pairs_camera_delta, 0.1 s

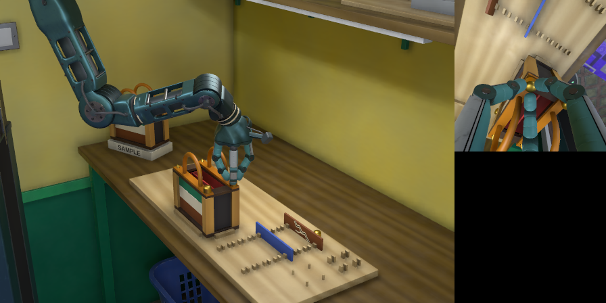R 14 61 1494, 0 92 39, -86 20 -47, 14, tips 0 -15 153, 14 8 153, -13 7 153. Base. Camera 813, -1 -92 -39

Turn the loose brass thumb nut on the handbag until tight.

position x=+0 y=-3 z=-2 rotation rx=-0.2 ry=-22.5 rz=-9.6 grip=-2 thumb thumb_x=+0 thumb_y=+0 thumb_z=-1 index index_x=-2 index_y=+0 index_z=-1 middle middle_x=+0 middle_y=-1 middle_z=+0 | base forward=+0 left=+0 turn_left=+0.0
